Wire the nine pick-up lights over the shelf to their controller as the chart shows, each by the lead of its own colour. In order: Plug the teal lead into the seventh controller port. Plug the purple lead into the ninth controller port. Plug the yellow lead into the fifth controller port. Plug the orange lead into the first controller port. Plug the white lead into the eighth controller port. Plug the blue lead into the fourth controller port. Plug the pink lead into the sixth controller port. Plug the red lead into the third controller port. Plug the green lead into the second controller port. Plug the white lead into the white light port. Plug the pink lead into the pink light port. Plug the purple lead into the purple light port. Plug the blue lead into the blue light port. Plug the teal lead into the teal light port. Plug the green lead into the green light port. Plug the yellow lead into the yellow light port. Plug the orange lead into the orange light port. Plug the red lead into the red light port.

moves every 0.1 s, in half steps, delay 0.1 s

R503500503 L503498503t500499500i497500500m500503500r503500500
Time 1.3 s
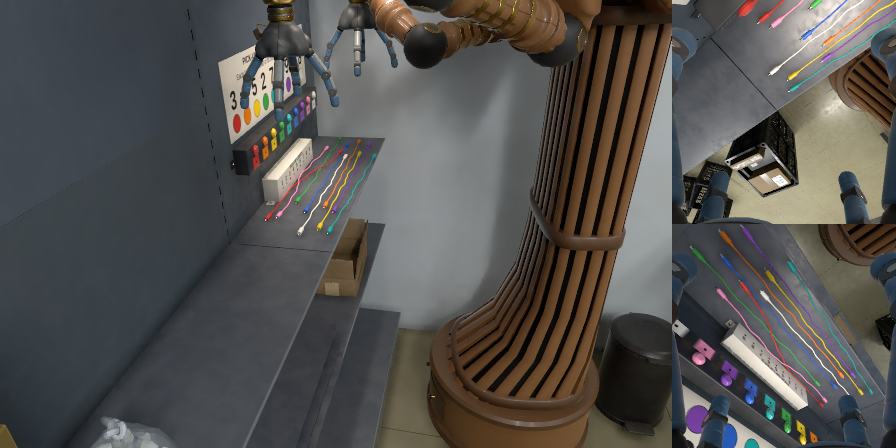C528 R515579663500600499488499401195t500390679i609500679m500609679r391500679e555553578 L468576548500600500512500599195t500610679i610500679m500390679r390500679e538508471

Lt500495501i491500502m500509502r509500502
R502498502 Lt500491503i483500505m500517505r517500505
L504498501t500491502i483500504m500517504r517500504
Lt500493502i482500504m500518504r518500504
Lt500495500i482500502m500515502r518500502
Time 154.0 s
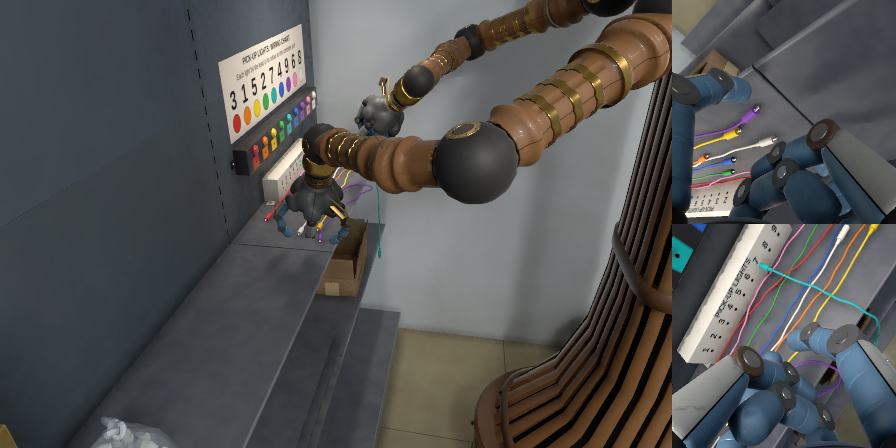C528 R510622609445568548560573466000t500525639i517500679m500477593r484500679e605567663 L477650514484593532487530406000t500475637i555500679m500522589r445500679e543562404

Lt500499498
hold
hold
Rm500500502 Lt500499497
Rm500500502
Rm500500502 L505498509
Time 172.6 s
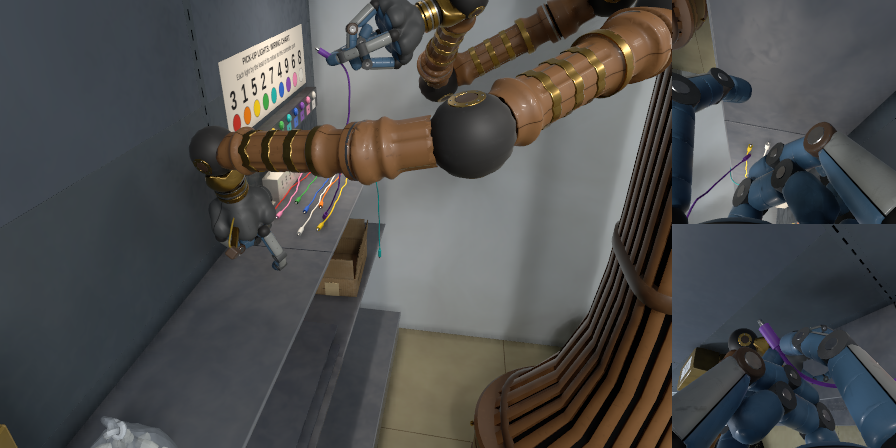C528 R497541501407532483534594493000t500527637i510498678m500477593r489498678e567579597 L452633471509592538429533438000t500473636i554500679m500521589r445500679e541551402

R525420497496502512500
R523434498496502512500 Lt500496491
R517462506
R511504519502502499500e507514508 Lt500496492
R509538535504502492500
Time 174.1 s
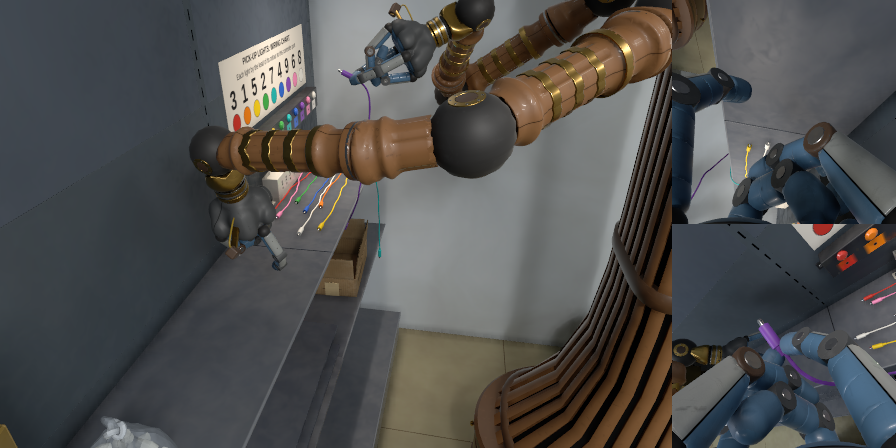C528 R508562532411545495546589497000t500527637i510498678m500477593r489498678e584594616 L452633471509592538429533437000t500472637i554500679m500521588r445500679e541551402

R513560583505506485500 Lt500496492
R515556586503508486500
R513554589502508487500
R513550589502506487500e571532536
R513544593500506489500 Lt500496491
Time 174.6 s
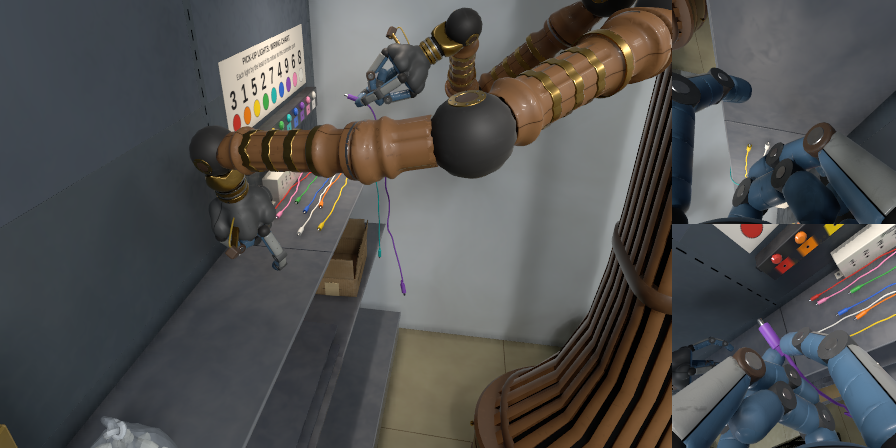C528 R512580555417556502556583497000t500527637i510498678m500477593r489498678e603605629 L452633472509592538429533438000t500472637i554500679m500521589r445500679e541551402

R514542595500506489500
R514540597500506489500 Lt500496492
R514536595498506490500 Lt500496491
R514536597498508490500e563516522 Lt500496492
R512536598500508489500e562514518
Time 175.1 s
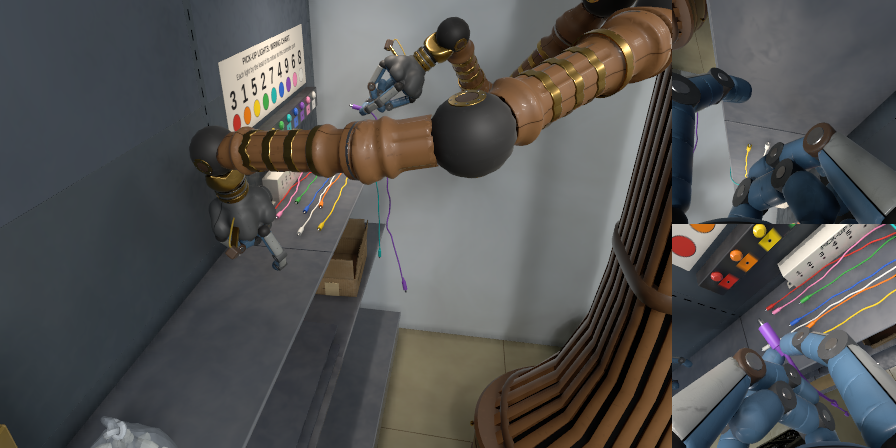C528 R515593581423564506564577494000t500527637i510498678m500477594r489498678e625612638 L452633472509592538429533437000t500472636i554500679m500521589r445500679e541551403

R512536598500506489500e558508519 Lt500496491
R512538598498506490500
R514538597498506490500 Lt500496492
R512536598501506491500 Lt500496491
R512536598501506491500 Lt500496492
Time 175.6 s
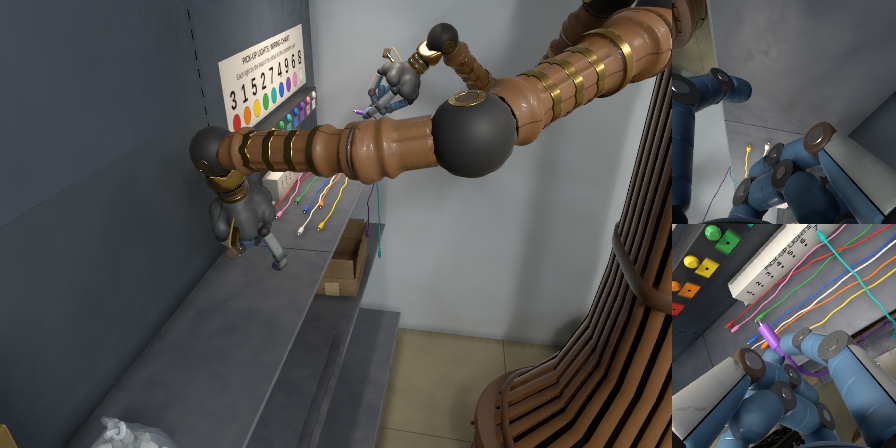C528 R519604608430571509570571489000t500527637i510498678m500477593r489498678e643615642 L452633471509592538429533438000t500472636i554500679m500521589r445500679e541551403

R512538598498508490500e535498513
R510540597498508490500e529498509 Lt500496491
R500544592499506492500e524484525
R489550585500504494500e517464547 Lt500496492
R476558579500504494500e503470537 Lt500496491
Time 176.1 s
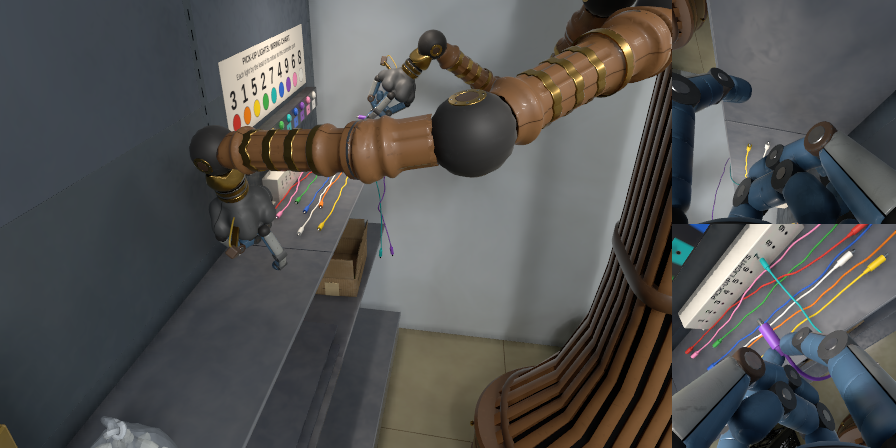C528 R521616635437577513575564484000t500527637i510498678m500477593r489498678e654613647 L452633472509592538429533437000t500472636i554500679m500521588r445500679e541551403

R463564567501504496500 Lt500496492
R448568551501502497500
R438570533e461472521 Lt500496491
R432570525e453468524
R430568524 Lt500496492
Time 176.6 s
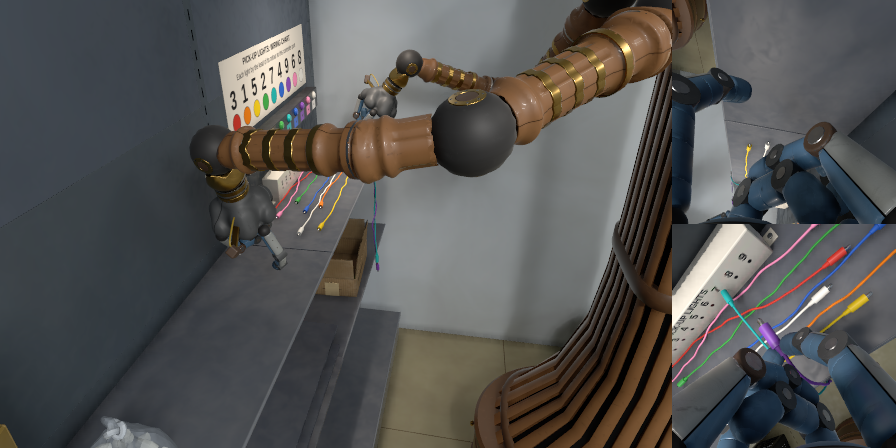C528 R507636653441580514578561482000t500527637i510498678m500477593r489498678e648605655 L452633472509592538429533437000t500472636i554500679m500521588r445500679e541551403

R430564519 Lt500496491
R433552516501500502500 Lt500496492
R439538514
R450522508 Lt500496491
R465508504
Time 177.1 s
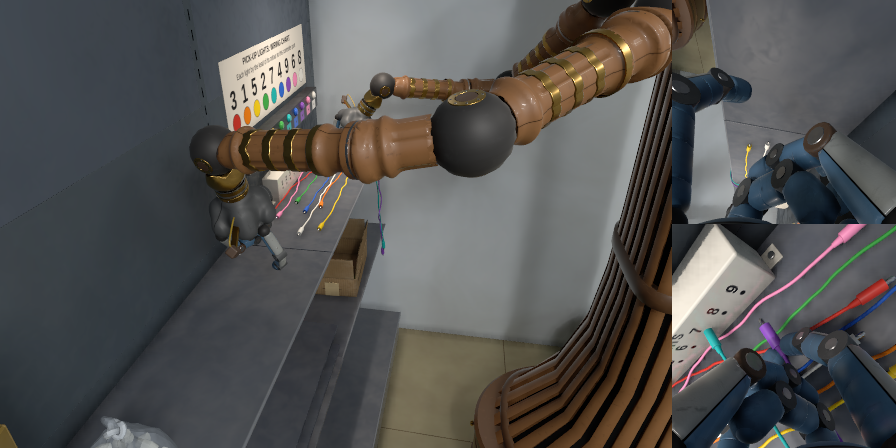C528 R488651660441580514578560482000t500527637i510498678m500477594r489498678e633601655 L452633472509592538429533437000t500472637i554500679m500521588r445500679e541551402

R485500499 Lt500496492
Lt500496491
Lt500496492
hold
Lt500496491
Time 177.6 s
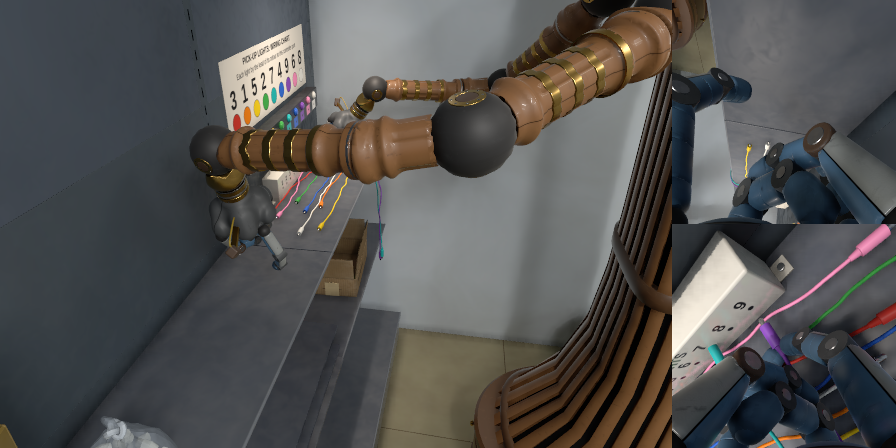C528 R485652660441579514577561482000t500527637i510498678m500477593r489498678e631601654 L452633472509592538429533437000t500472636i554500679m500521588r445500679e541551402

hold
Lt500496492
R502498499 Lt500496491
Lt500496492
hold
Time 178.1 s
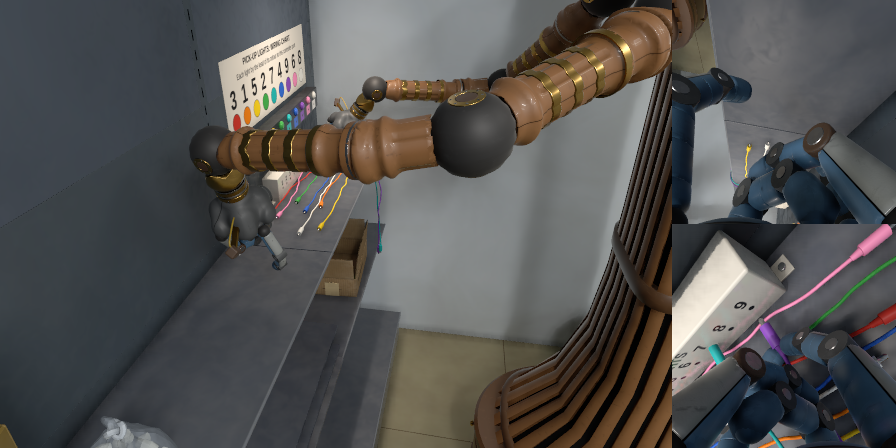C528 R484652660441579514577561482000t500527637i510498678m500477593r489498678e631601654 L452633472509592538429533437000t500472636i554500679m500521589r445500679e541551402

Lt500496491
hold
Lt500496492
Lt500496491
Lt500496492
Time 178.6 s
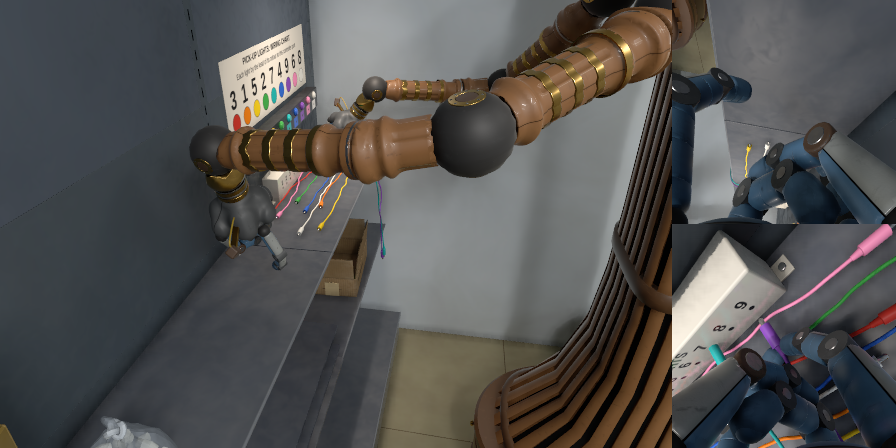C528 R484652660441579514577561482000t500527637i510498678m500477593r489498678e631601654 L452633472509592538429533437000t500472636i554500679m500521589r445500679e541551402

hold
Lt500496491
hold
Lt500496492
Lt500496491
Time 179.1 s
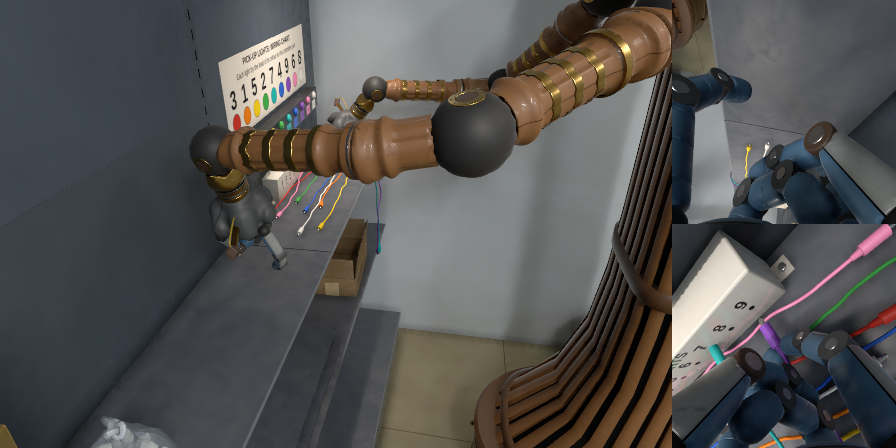C528 R484652660441579514577561482000t500527637i510498678m500477593r489498678e631601654 L452633472509592538429533437000t500472636i554500679m500521588r445500679e541551402

Lt500496492
hold
Lt500496491
hold
Lt500496492
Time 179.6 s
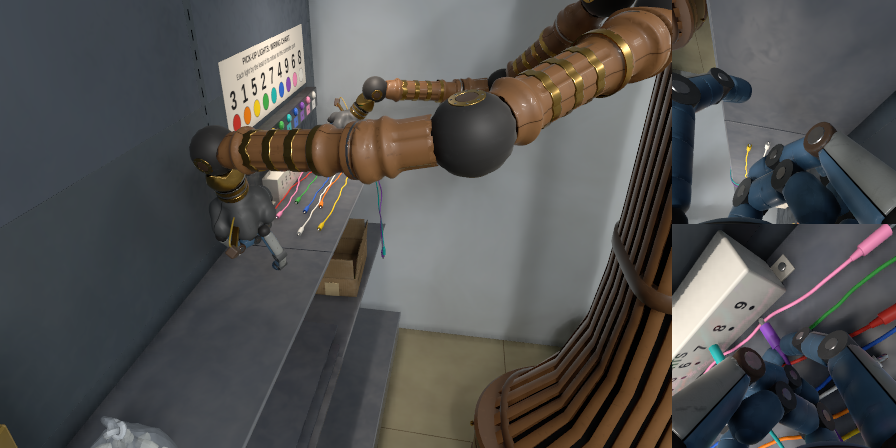C528 R484652660441579514577561482000t500527637i510498678m500476593r489498678e631601654 L452633472509592538429533437000t500472636i554500679m500521588r445500679e541551402

Lt500496491m500500504
Lt500496492m500500504
hold
Lt500496491
hold
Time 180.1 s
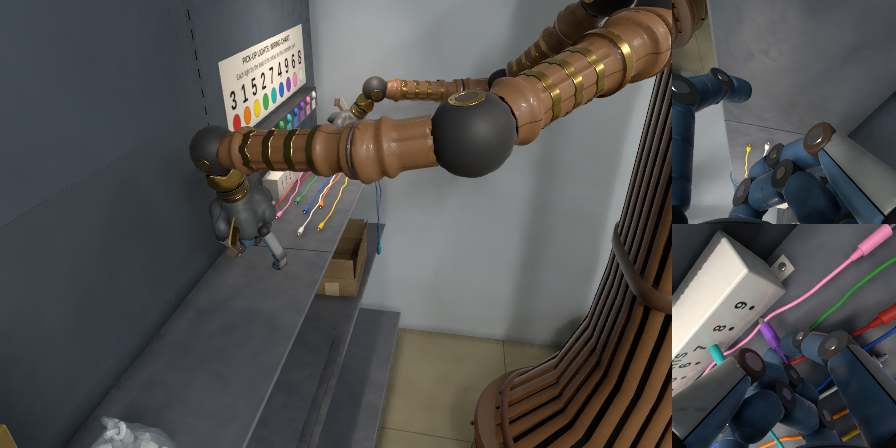C528 R484652660441579514577561482000t500527637i510498678m500477593r489498678e631601654 L452633472509592538429533437000t500472637i554500679m500521588r445500679e541551402

Lt500496492
Lt500496491
Lt500496492
hold
Lt500496491
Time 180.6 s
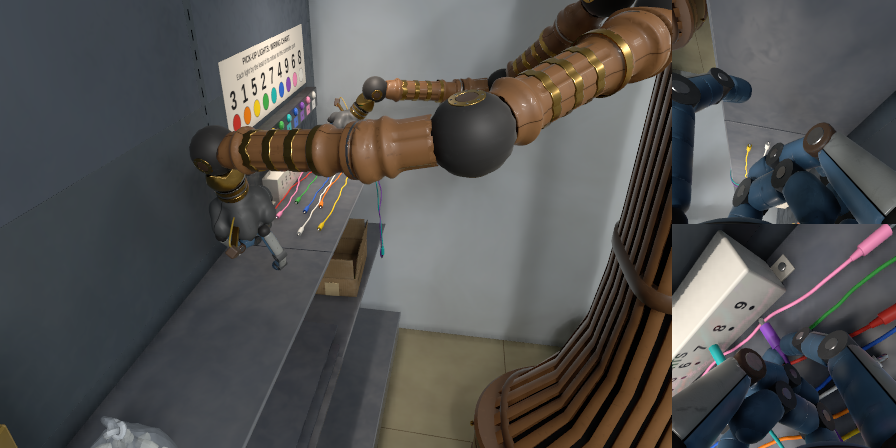C528 R484652660441579514577561482000t500527637i510498678m500477593r489498678e631601654 L452633472509592538429533437000t500472636i554500679m500522588r445500679e541551402

hold
Lt500496492
Lt500496491
Lt500496492
hold
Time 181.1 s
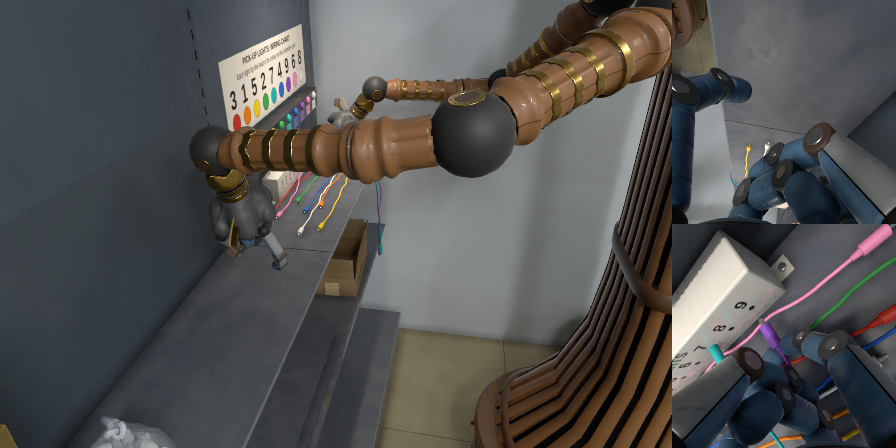C528 R484652660441579514577561482000t500527637i510498678m500477593r489498678e631601654 L452633472509592538429533437000t500472636i554500679m500522588r445500679e541551402

Lt500496491
hold
Lt500496492
Lt500496491
Lt500496492
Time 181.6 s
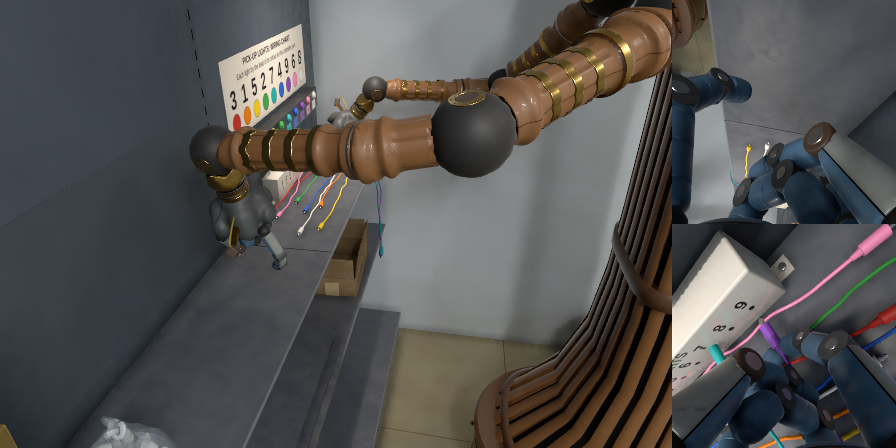C528 R484652660441579514577561482000t500527637i510498678m500476593r489498678e631601654 L452633472509592538429533437000t500472636i554500679m500521588r445500679e541551402

hold
Lt500496491
hold
Lt500496492
Lt500496491
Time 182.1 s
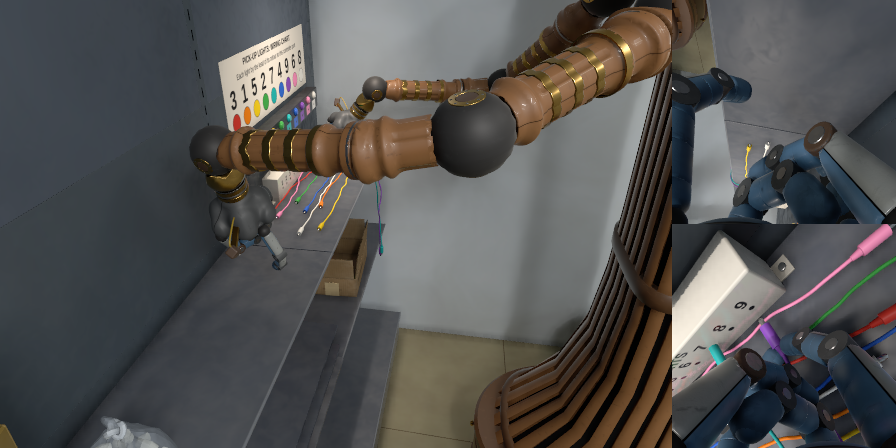C528 R484652660441579514577561482000t500527637i510498678m500477593r489498678e631601654 L452633472509592538429533437000t500472636i554500679m500521588r445500679e541551402

Lt500496492
hold
Lt500496491
hold
Lt500496492
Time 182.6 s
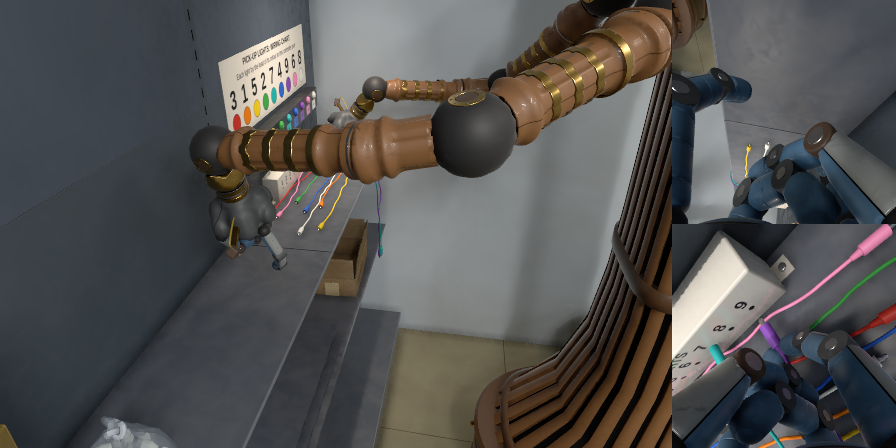C528 R484652660441579514577561482000t500527637i510498678m500477593r489498678e631601654 L452633472509592538429533437000t500472636i554500679m500521588r445500679e541551402

Lt500496491
Lt500496492
hold
Lt500496491
hold
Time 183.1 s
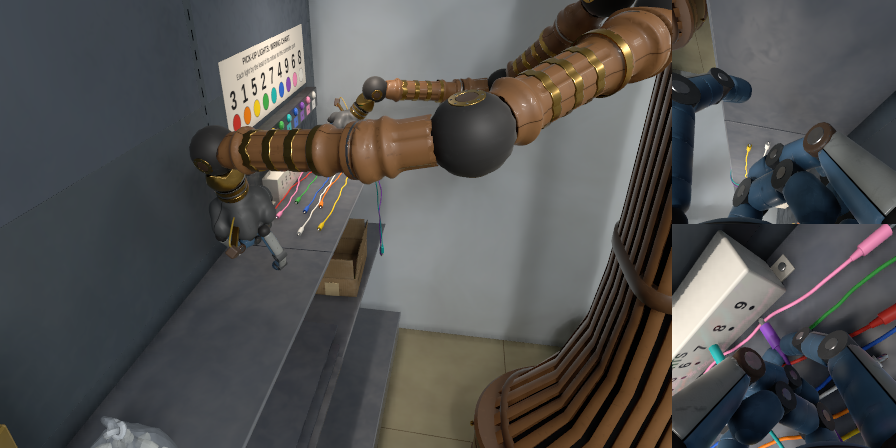C528 R484652660441579514577561482000t500527637i510498678m500476593r489498678e631601654 L452633472509592538429533437000t500472637i554500679m500522588r445500679e541551402

Lt500496492
Lt500496491
Lt500496492
hold
Lt500496491
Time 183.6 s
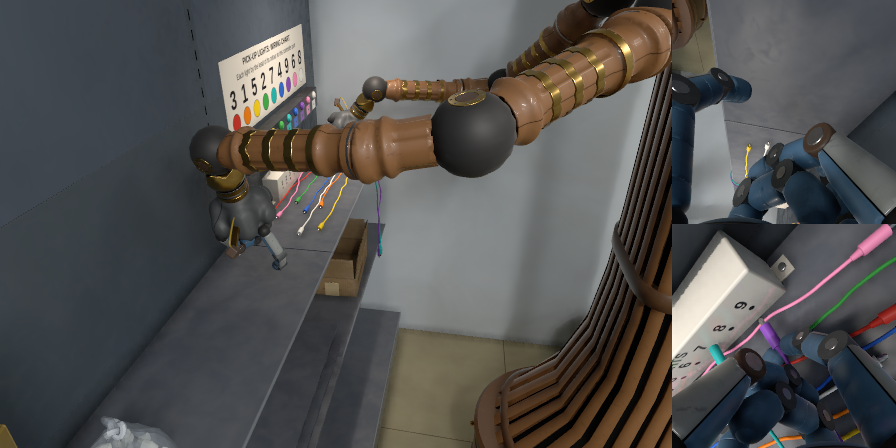C528 R484652660441579514577561482000t500527637i510498678m500477593r489498678e631601654 L452633472509592538429533437000t500472636i554500679m500522588r445500679e541551402

hold
Lt500496492
Lt500496491
Lt500496492
hold
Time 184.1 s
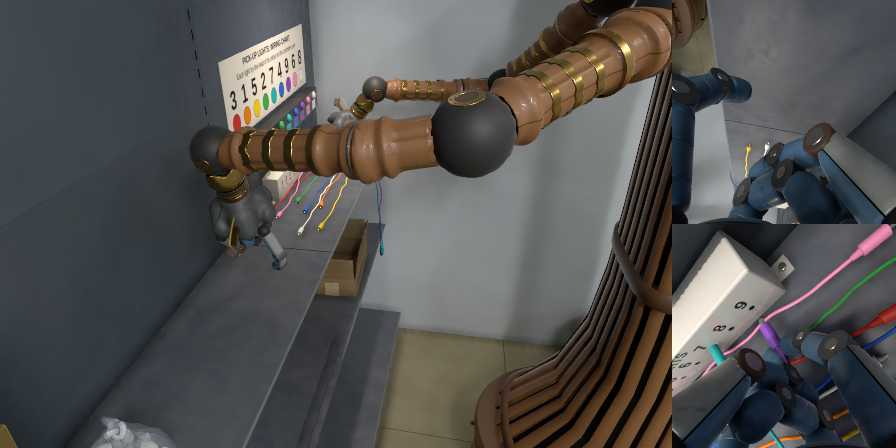C528 R484652660441579514577561482000t500527637i510498678m500477593r489498678e631601654 L452633472509592538429533437000t500472636i554500679m500522588r445500679e541551402

Lt500496491
hold
Lt500496492
Lt500496491
Lt500496492
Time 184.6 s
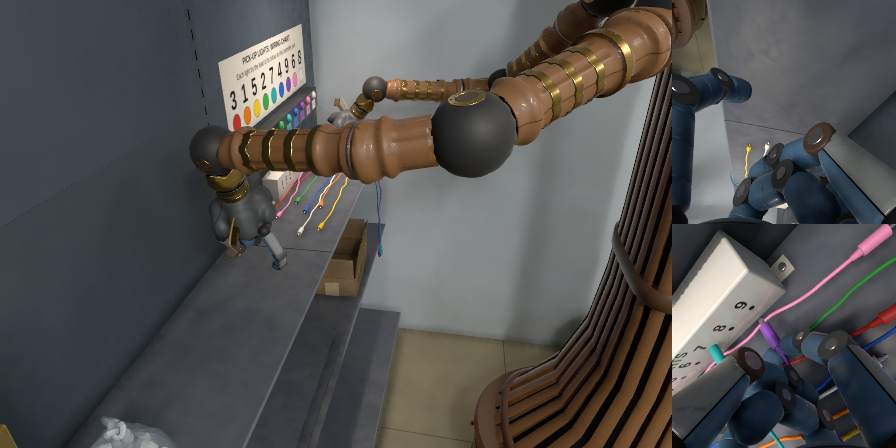C528 R484652660441579514577561482000t500527637i510498678m500477593r489498678e631601654 L452633472509592538429533437000t500472636i554500679m500522588r445500679e541551402

hold
Lt500496491
hold
Lt500496492
Lt500496491
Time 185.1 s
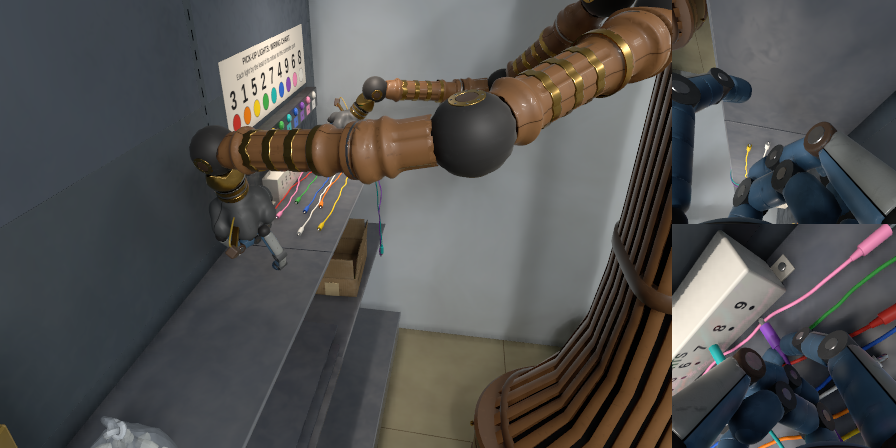C528 R484652660441579514577561482000t500527637i510498678m500476593r489498678e631601654 L452633472509592538429533437000t500472636i554500679m500521588r445500679e541551402

Lt500496492
hold
Lt500496491
hold
Lt500496492
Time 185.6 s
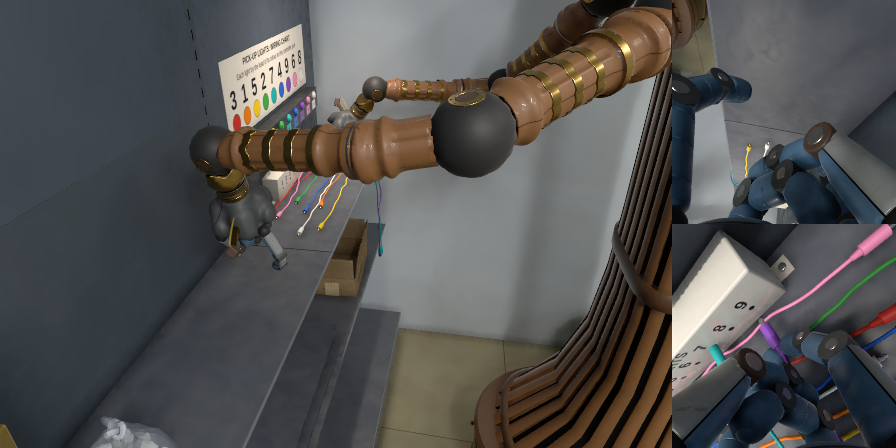C528 R484652660441579514577561482000t500527637i510498678m500477593r489498678e631601654 L452633472509592538429533437000t500472636i554500679m500522588r445500679e541551402

Lt500496491
Lt500496492
hold
Lt500496491
hold
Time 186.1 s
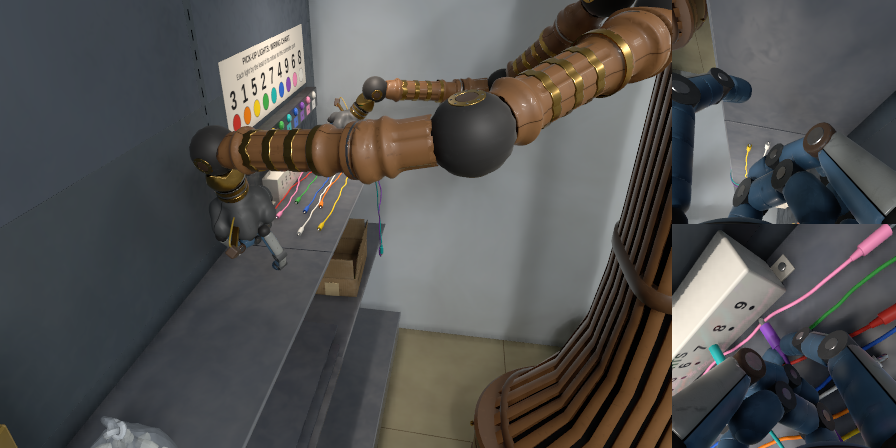C528 R484652660441579514577561482000t500527637i510498678m500477593r489498678e631601654 L452633472509592538429533437000t500472637i554500679m500522588r445500679e541551402

R498498501 Lt500496492
R494498502 Lt500496491
R492498503 Lt500496492
R492498503
R494496502 Lt500496491
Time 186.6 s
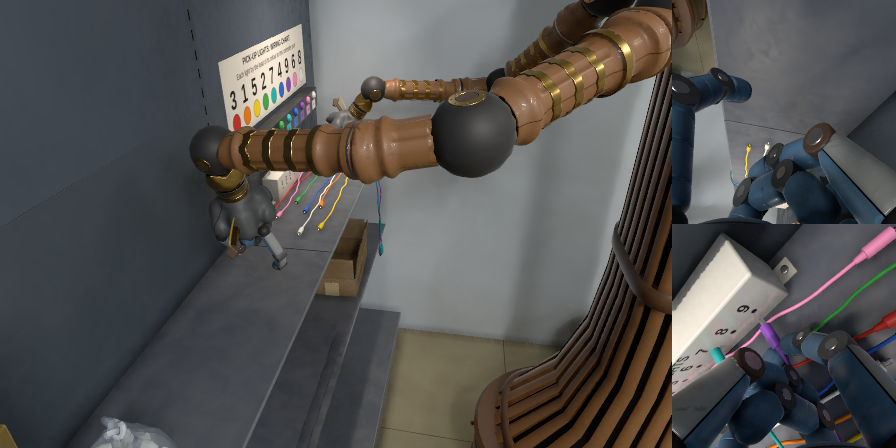C528 R483652660441579514577561482000t500527637i510498678m500476593r489498678e630600654 L452633472509592538429533437000t500472636i554500679m500522588r445500679e541551402

R496496501
R498498501 Lt500496492
R498500501 Lt500496491
R496500501 Lt500496492
R496500501
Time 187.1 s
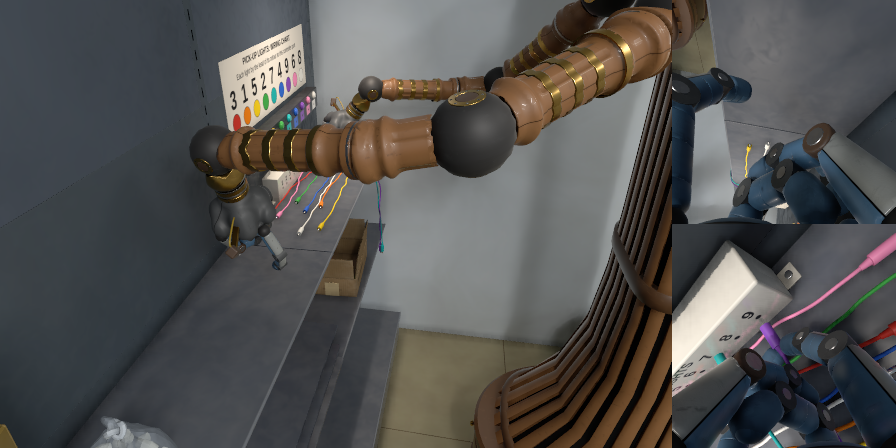C528 R481652661441579514577561482000t500527637i510498678m500476593r489498678e628599654 L452633472509592538429533437000t500472636i554500679m500522588r445500679e541551402

R496498501 Lt500496491
R496496501
R494496502 Lt500496492
R494496502 Lt500496491
Lt500496492
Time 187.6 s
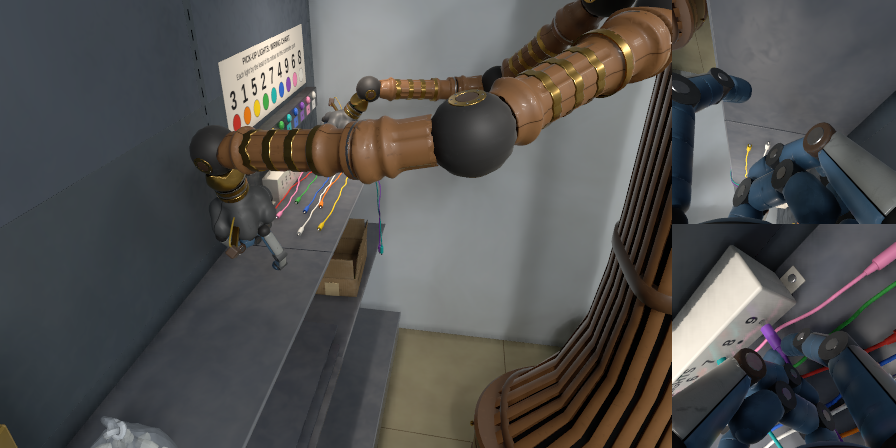C528 R479652661441579514577561482000t500527637i510500678m500477593r489500678e626598654 L452633472509592538429533437000t500472636i554500679m500522588r445500679e541551402

R498498501500500500500
Lt500496491
R499498503
Lt500496492
Lt500496491
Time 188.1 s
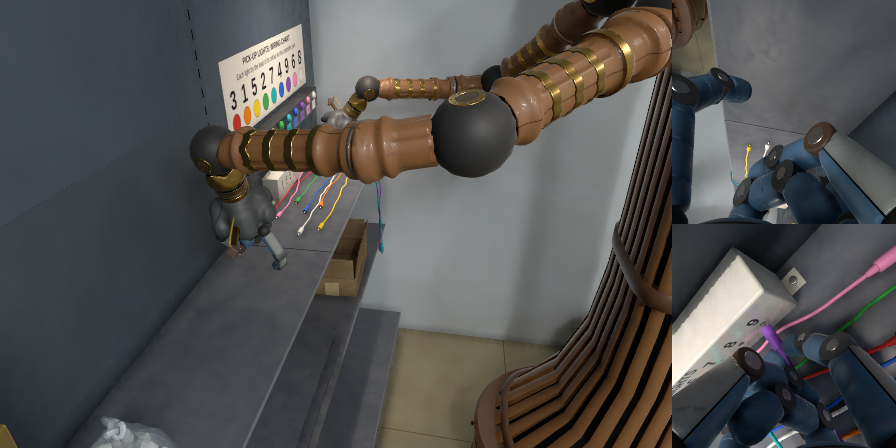C528 R479652661441579514577561482000t500527637i510501678m500477593r489501678e626598654 L452633472509592538429533437000t500472636i554500679m500521588r445500679e541551402

Lt500496492
hold
Lt500496491
hold
Lt500496492
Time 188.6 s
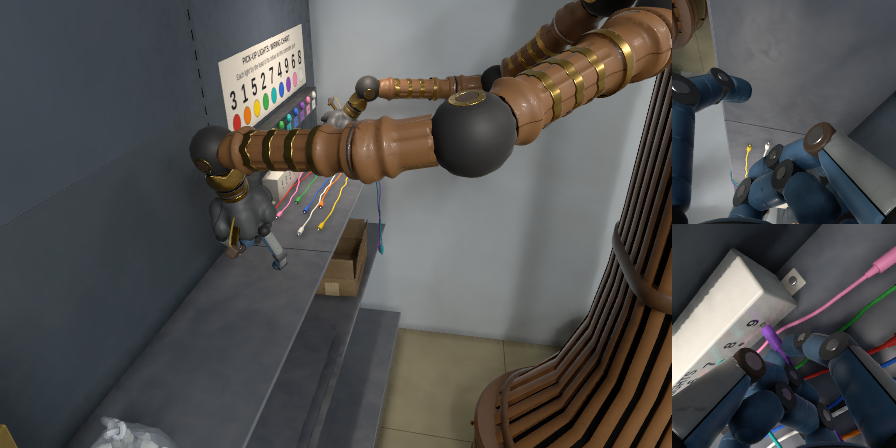C528 R479651661441579514577561482000t500527637i510501678m500476593r489501678e626598654 L452633472509592538429533437000t500472636i554500679m500522587r445500679e541551402

Lt500496491
Lt500496492
hold
R496498499 Lt500496491
R492498501
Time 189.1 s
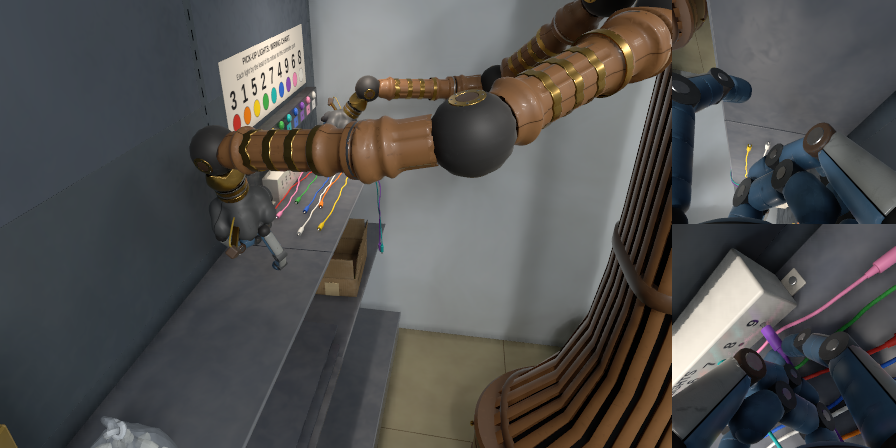C528 R479652661441579514577561482000t500527637i510501678m500477593r489501678e625598654 L452633472509592538429533437000t500472637i554500679m500522588r445500679e541551402

R488496502 Lt500496492
R487496505 Lt500496491m500500504
R485496506 Lt500496492m500500504
R484496504i492496496
R486498503t500507488 Lt500496491
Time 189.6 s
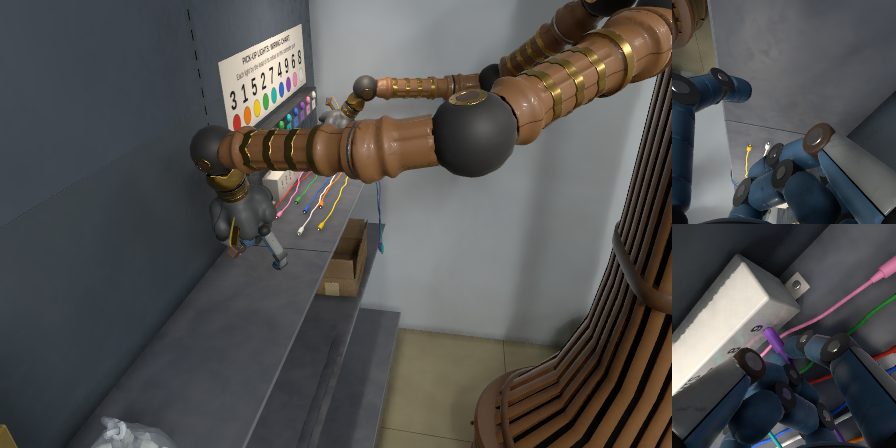C528 R477651662441580514578561482000t500527637i510504678m500477593r489503678e623596654 L453633472509592538429533437000t500472636i554500679m500522588r445500679e541551403

R491498503t500507487r512493493
R497498503i492493496r511492494 Lt500496492
R504500501 Lt500496491
R510502498t500507486 Lt500496492
R512502498
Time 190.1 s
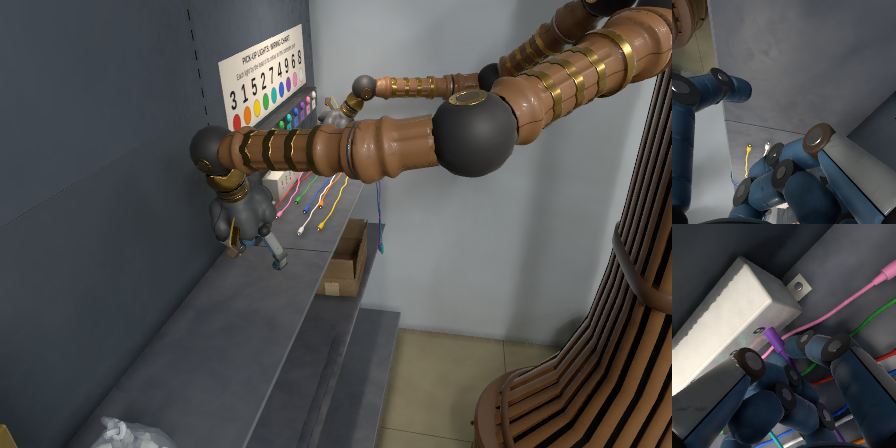C528 R477651661441579514577561482000t500527637i510502678m500477593r489502678e624597654 L452633472509592538429533437000t500472636i554500679m500522588r445500679e541552403

R510500498 Lt500496491
hold
R506498498t500507488r512498493 Lt500496492
Ri492499495r512498493 Lt500496491
Rt500507487r512498493 Lt500496492
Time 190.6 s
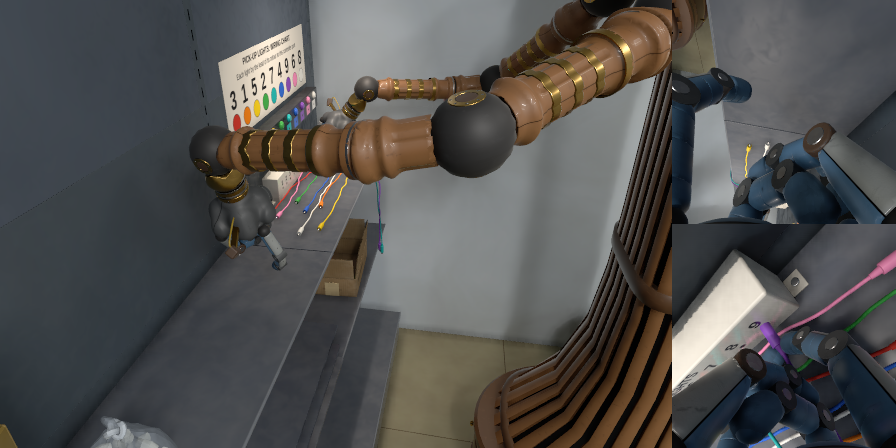C528 R478652661441579514577561482000t500528637i511498678m500477593r490497678e625598654 L452633472509592538429533437000t500472636i554500679m500522588r445500679e541551402

Rt500507486i507501501r493501501
Rt500507484i507502501r493502501 Lt500496491
Rt500507486i507503501r493503501
Rt500506488i507501500r493502500 Lt500496492
Ri503501500r495501500 Lt500496491
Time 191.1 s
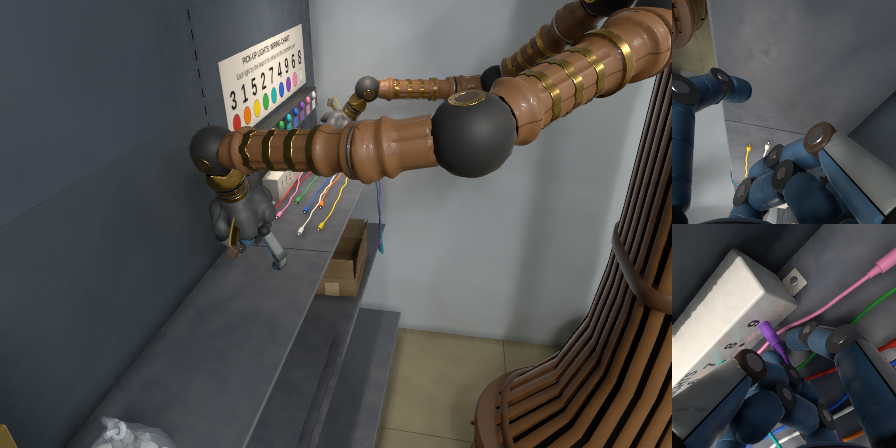C528 R479652661441579514577561482000t500527637i518499679m500477593r483499678e626598654 L452633472509592538429533437000t500472636i554500679m500522588r445500679e541551402

Rr497501500 Lt500496492
Rt500507487r500501500
Rr501501500 Lt500496491
Rt500507486r501500501
Rt500507485 Lt500496492
Lt500496491
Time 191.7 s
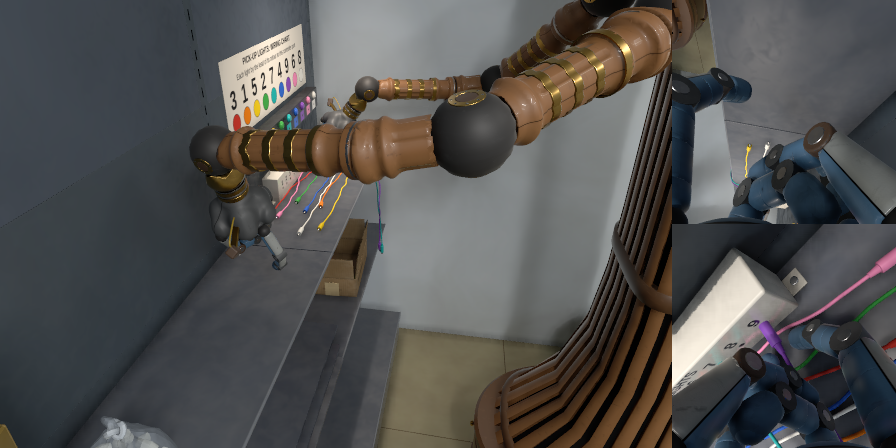C528 R479652661441579514577561482000t500528637i520500679m500477593r480500679e626598654 L452633472509592538429533437000t500472636i554500679m500522588r445500679e541551402

Rt500507485 Lt500496492
Rm500501511
R508488499t500501498m500501502 Lt500499497m500500502
R517470494m500501502
R528454483502502499500 L509498512500496500500t500499497m500500502
R540444468503506501500t500501498m500500502 L519502534498494501500
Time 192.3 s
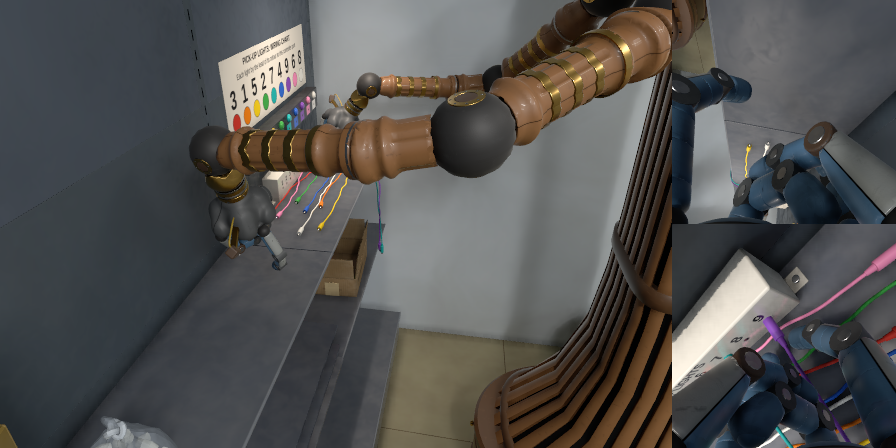C528 R481648660441579515577561482000t500527638i520500679m500478592r480500679e627598655 L452633472509592538430533437000t500473637i554500679m500522587r445500679e541551402

R546446451503510503500 L530506557498492501500t500499498e496500508
R546456434506514504500m500500502 L537508578498488501500
R544464422508518504500m500500502 L541510587498484501500t500499497
R543470418508518504500m500500502 L543512593500484500500e492510518
R542470417508518504500m500500502 L543512595500486500500e486504524
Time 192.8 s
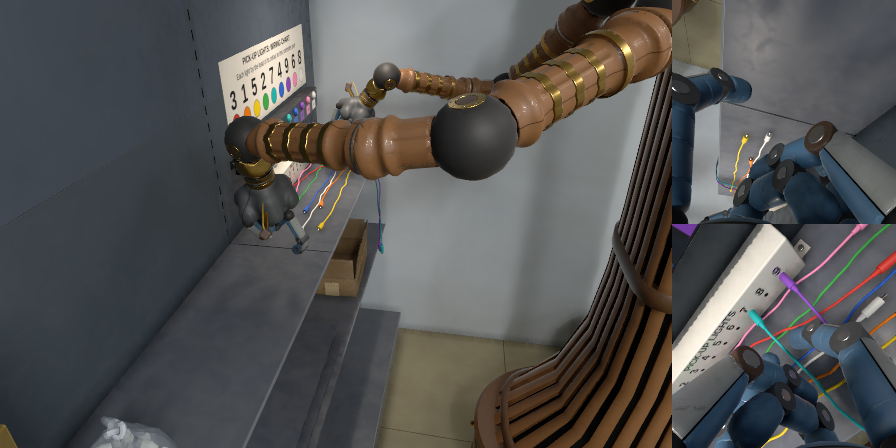C528 R492635643440576526572565476000t500526639i520500679m500478591r480500679e633603652 L461635491505593537437532429000t500473637i554500679m500522587r445500679e541553402

R544470416508518504500 L544510597498486501500m500500502e485506529
R544470416508520504500 L546510596498484501500t500499498e481510537
R544472416508520504500m500500502 L546510596500484500500e480506539
R541472421508518504500 L544510597500484500500t500499497e478504544
R538476429506516504500 L544512597498484501500e476506551
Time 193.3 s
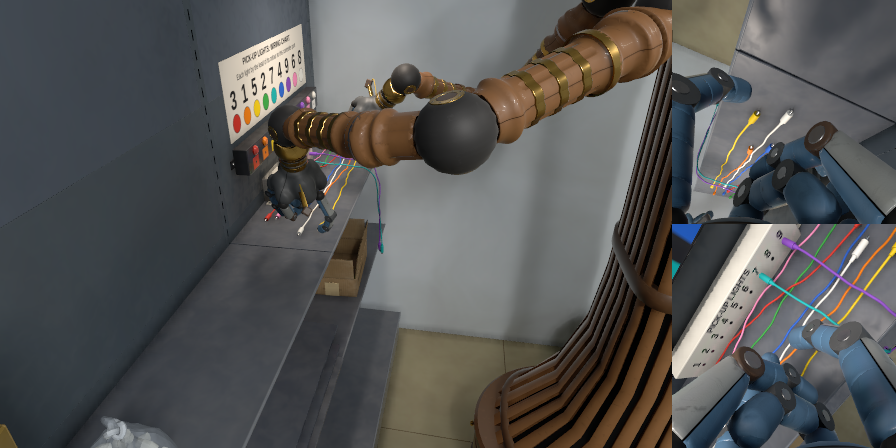C528 R504627621442571541564570469000t500526638i520500679m500478591r480500679e631611642 L473639518499593537449531420000t500473637i554500679m500522587r445500679e537553410

R532480441505514502500 L539520590498488501500e478516557
R523484458504510501500m500500502 L526534578500492500500e483522557
R514490474503506501500m500500502 L512540557t500499498e487524552
R509496488m500500502 L506538538501498502500
L501524521t500499497
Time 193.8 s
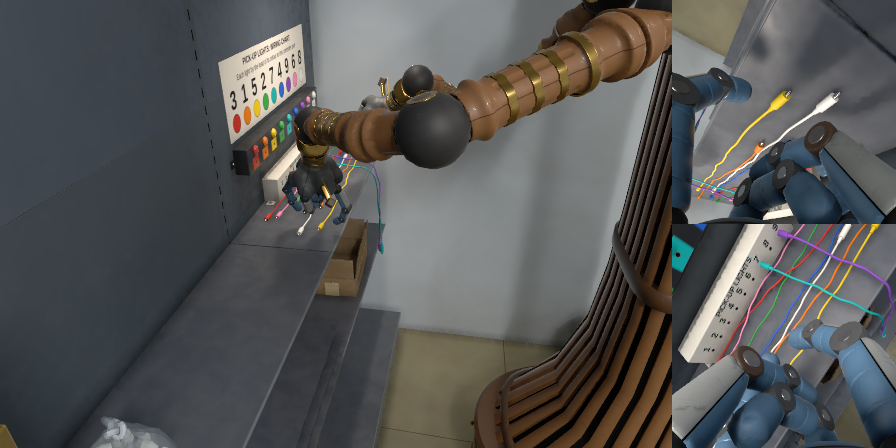C528 R510622609445568548559573466000t500526638i520500679m500478591r480500679e625613636 L480648539496594535456530415000t500473637i554500679m500522587r445500679e532557424

L503508508
hold
hold
Lt500499498
Li499500500r501500500
Lt500499497
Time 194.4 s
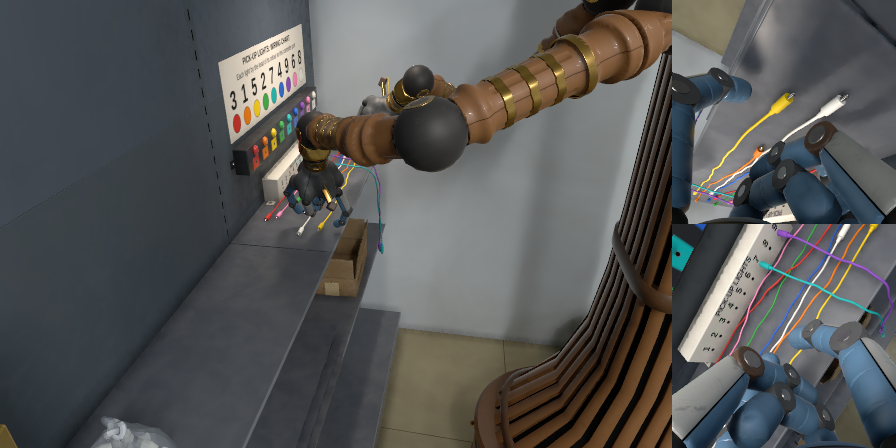C528 R510622609445568548560573466000t500526638i520500679m500478590r480500679e624613635 L480650540495593535456530415000t500474637i554500679m500522587r446500679e532559426

Li498500500r502500500
Rm500500502 Li498500500r502500500
Li498500500r502500500
Lt500499498i498500500r502500500
Rm500500502 Li498500500r502500500
Li498500500r502500500
Lt500499497i498500499r502500499
Li498500499r502500499
